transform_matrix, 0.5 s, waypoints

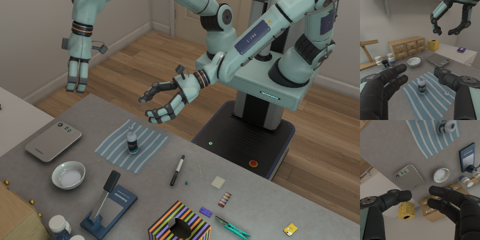R 818 -334 234, 42 -6 -91, 54 82 20, 34, tips 0 -29 159, 15 28 160, -15 27 160. L 711 -111 184, 79 -53 -31, -56 -83 -2, 62, tips 0 43 176, 15 -41 178, -15 -41 178. Camera 1286 394 843, -60 -40 -69, -56 83 0
right matrix: -0.727 0.543 0.420 0.818 0.575 0.816 -0.060 -0.334 -0.375 0.198 -0.906 0.234; gripper: 0.034; thumb: 0.000 -0.029 0.159; index: 0.015 0.028 0.160; middle: -0.015 0.027 0.160
left matrix: 0.249 -0.562 0.789 0.711 -0.187 -0.827 -0.530 -0.111 0.950 -0.016 -0.311 0.184; gripper: 0.062; thumb: 0.000 0.043 0.176; index: 0.015 -0.041 0.178; middle: -0.015 -0.041 0.178

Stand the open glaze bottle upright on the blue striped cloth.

right matrix: -0.727 0.543 0.420 0.818 0.575 0.816 -0.060 -0.334 -0.376 0.198 -0.905 0.233
left matrix: 0.265 -0.562 0.783 0.711 -0.198 -0.827 -0.526 -0.110 0.944 -0.015 -0.330 0.193; middle: -0.015 -0.042 0.178
